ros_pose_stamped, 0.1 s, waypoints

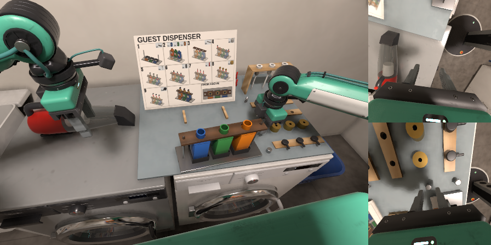R 481 -384 58, -1 0 -100, -100 0 1, 32. L 443 158 251, 0 0 -100, -100 -2 0, 54. Base. Camera 131 -17 568, 64 -13 -76, -20 -98 0
right_pose: {position: {x: 0.4809, y: -0.3840, z: 0.0580}, orientation: {x: 0.709, y: -0.706, z: -0.004, w: 0.004}}
right_gripper: {position: 0.0316}
left_pose: {position: {x: 0.4429, y: 0.1580, z: 0.2513}, orientation: {x: -0.716, y: 0.698, z: 0.001, w: 0.001}}
left_gripper: {position: 0.0540}
base: {forward: 0.0000, left: 0.0000, turn_left: 0.000}

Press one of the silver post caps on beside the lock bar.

right_pose: {position: {x: 0.4812, y: -0.3847, z: 0.0560}, orientation: {x: 0.709, y: -0.706, z: -0.004, w: 0.004}}
left_pose: {position: {x: 0.4427, y: 0.1581, z: 0.2517}, orientation: {x: -0.712, y: 0.702, z: 0.002, w: 0.002}}
